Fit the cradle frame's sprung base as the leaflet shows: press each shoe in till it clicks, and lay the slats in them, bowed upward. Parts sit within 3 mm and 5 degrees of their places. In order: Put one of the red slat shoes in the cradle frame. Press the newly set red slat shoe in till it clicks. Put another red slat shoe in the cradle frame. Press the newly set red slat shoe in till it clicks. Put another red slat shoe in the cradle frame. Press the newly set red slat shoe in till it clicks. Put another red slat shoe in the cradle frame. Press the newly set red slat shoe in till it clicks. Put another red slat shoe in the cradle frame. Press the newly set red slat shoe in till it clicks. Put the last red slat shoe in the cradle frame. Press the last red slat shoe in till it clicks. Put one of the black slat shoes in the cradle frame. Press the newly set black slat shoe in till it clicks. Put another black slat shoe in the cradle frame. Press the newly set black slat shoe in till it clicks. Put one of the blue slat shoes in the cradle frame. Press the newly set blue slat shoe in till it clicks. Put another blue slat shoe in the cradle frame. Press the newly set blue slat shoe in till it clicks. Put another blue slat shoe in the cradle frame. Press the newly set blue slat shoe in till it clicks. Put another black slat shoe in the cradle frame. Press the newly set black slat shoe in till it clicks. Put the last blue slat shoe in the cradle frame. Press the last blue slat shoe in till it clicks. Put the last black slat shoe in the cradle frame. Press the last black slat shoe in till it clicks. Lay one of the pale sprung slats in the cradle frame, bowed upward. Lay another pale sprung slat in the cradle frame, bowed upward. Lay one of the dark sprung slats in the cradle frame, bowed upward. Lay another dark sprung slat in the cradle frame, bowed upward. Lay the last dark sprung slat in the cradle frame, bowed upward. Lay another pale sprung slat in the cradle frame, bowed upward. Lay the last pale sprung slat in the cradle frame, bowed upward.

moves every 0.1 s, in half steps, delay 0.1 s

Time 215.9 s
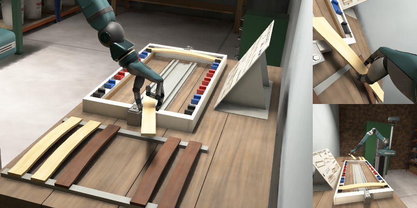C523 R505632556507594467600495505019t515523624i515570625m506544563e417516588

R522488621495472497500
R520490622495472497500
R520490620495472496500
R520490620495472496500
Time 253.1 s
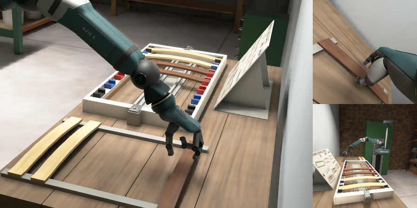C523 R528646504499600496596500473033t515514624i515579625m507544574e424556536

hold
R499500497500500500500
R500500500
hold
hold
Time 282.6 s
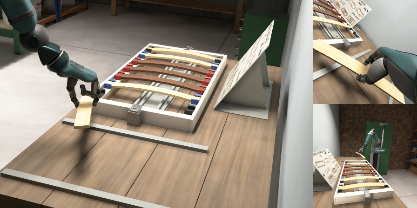C523 R460628547511599506598488513020t515522624i516569625m507543564e379505527

R530470581485466490500
R530474581485466490500
R532472582484466488500
R531472583484466488500
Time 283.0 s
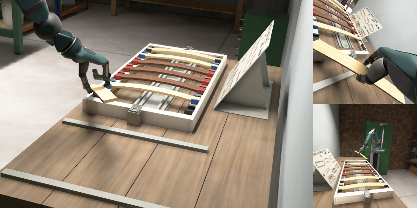C523 R466622562518598498591485538020t515522624i516569625m507544563e379506533

R530472585484468488500
R530472585484468488500
R532472586484468488500
R533472589483468490500
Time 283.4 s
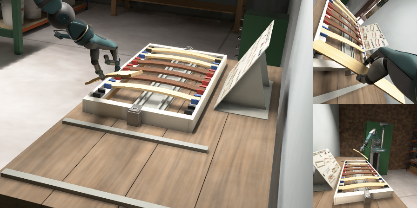C523 R474616579527596491578484560020t515522624i516569625m507544563e381508539

R532472591483468490500
R532472591482468487500
R534474591482468487500
R534480591482468487500
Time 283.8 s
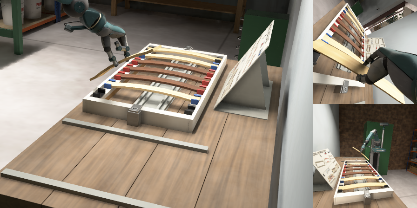C523 R481611597537592486561487578020t515522624i516569625m507544563e383513546

R535486594482468487500t502516496m500501499
R535490594481470489500
R534490591481470489500
R532492586481472489500
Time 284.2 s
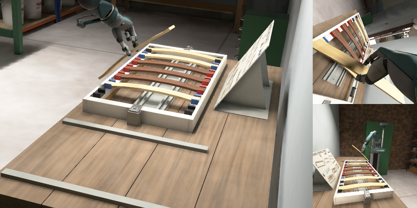C523 R489608615548586482541496591020t515522624i516569625m507545563e388522554

R527494570485478489500
R516496550490484493500
R508498526495492496500
hold
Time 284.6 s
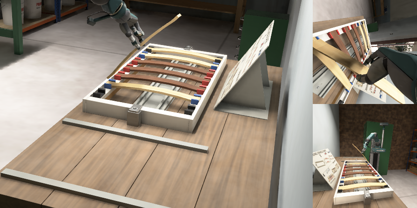C523 R493607626554582482530502595020t515522624i516569625m507545562e391530560

R499498502
hold
hold
hold
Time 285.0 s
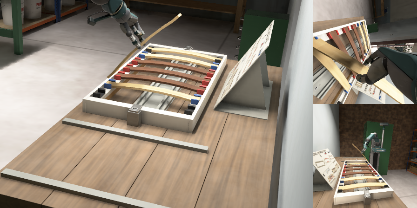C523 R493607626555582482530501595020t515522624i516569625m507545562e391530560

B496500500
B483500500
B467500500
B454500500
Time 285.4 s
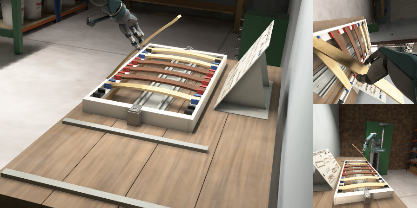C523 R492608621555582482530501595020t515522624i516569625m507545562e390530554

B451500500
B457500500
B471500500
B487500500
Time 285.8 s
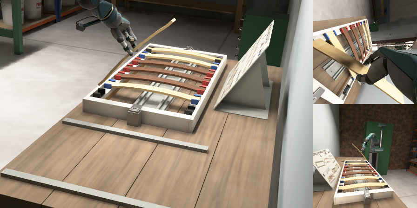C523 R487607603555582482530501595020t515522624i516569625m507545562e385530537

hold
hold
hold
hold
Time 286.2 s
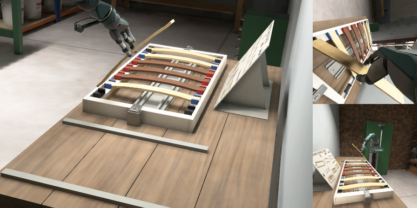C523 R487607603555582482530501595020t515522624i516569625m507545562e384530536

hold
hold
hold
R496504498501498498500
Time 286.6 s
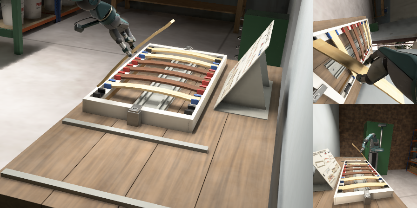C523 R487607603555582482530501595020t515522624i516569625m507545562e384530536

R493512497500498496500
R495522497
R499526497
R503532499
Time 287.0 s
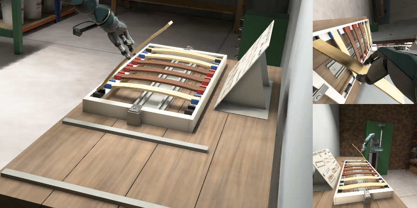C523 R486611602556581483529500596020t516522624i516569625m507545562e385531537

R505532498
R516536494500500496500
R528542491498500495500
R534550489498500495500
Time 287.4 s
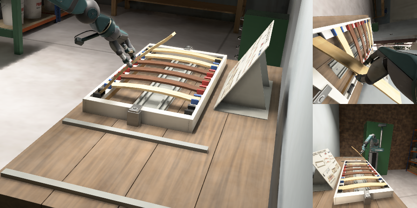C523 R489618601558580482529500596020t516522624i516569625m507545562e388536537

R531552490498500495500
R526554492499500493500
R523556493
R519558493500500496500
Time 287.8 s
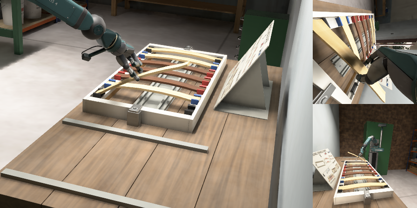C523 R495630600560577481529500596020t516522624i516569625m507545562e392546538

R515560496
R509558495499500497500
R505556498
R503542499
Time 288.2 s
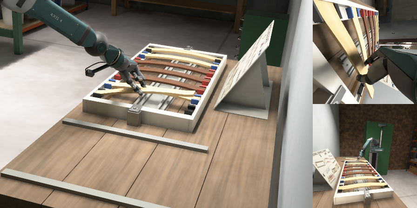C523 R498642599562576481529500596020t515522624i516570625m507545562e395555539

R500528500
R498518499
R498514499t502511498i501489498
R497510501t500504499i500496499
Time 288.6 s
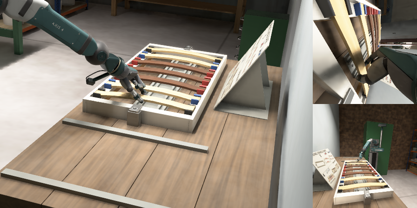C523 R498646599562576481529500596020t515522624i515570625m507545562e396559540

Rt500499500i500501500
Rt500497500i500503500
Rt501495500i501505500
Rt501493500i500508500m500499505
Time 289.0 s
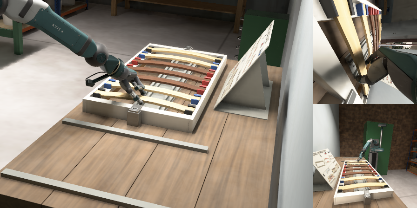C523 R498647599562576481529500596025t514519624i515573625m507545562e396559540

Rt501496500i500506500m500498507
Rm500499508
Rm499500506
Rm499500505
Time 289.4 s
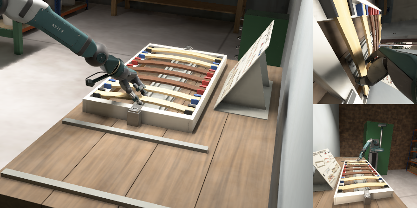C523 R498647599562576481529500596031t515515624i515578625m507544571e396559540

hold
Rm500500502
hold
R500496500t500494500i500506500
R500482500t500482500i500518500
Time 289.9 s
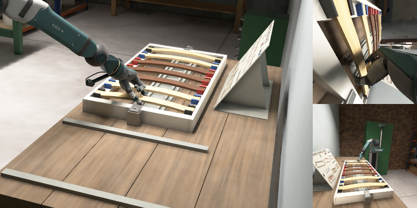C523 R498647599562576481529500596033t515514624i515580625m506544574e396559540

R496462498t500476500i500523499
R486440491t500479499i500518499
R472424484i500511498
R447428471
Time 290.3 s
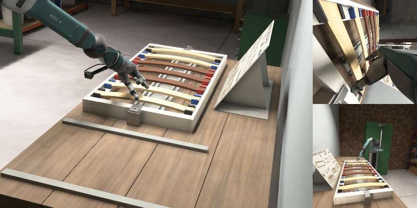C523 R495636597562576481529500596069t515489624i515604624m506544574e393548538

R425438458
R415446451500500500500
R411448449
R412450447499498502500
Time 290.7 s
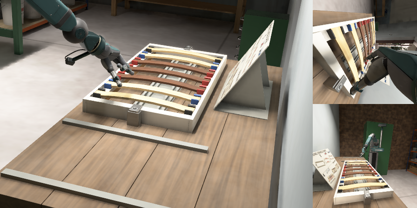C523 R479624589563576482528499596072t515488623i515606624m506544574e383525533

R412450447
R416450449
R420454453
R438464462
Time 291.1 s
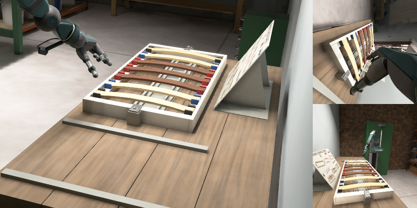C523 R461614579563576482528499596072t515488623i515606624m506544574e371509525

R457476473
R478488485
hold
hold
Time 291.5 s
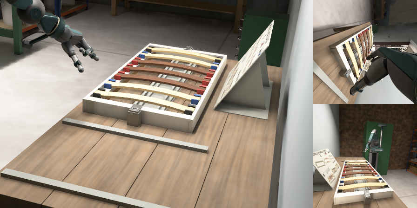C523 R455610575562576482528500596072t515488623i515606624m506544574e366505522

hold
hold
hold
hold
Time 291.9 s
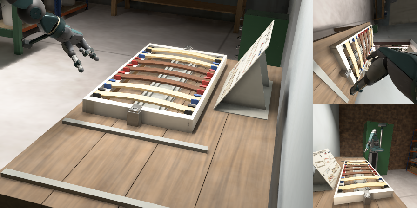C523 R455610575562576482528500596072t515488623i515606624m506544574e366505522

hold
hold
hold
hold
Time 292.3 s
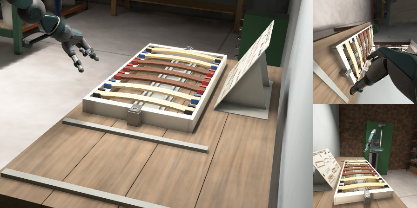C523 R455610575562576482528500596072t515488623i515606624m506544574e366505522

done
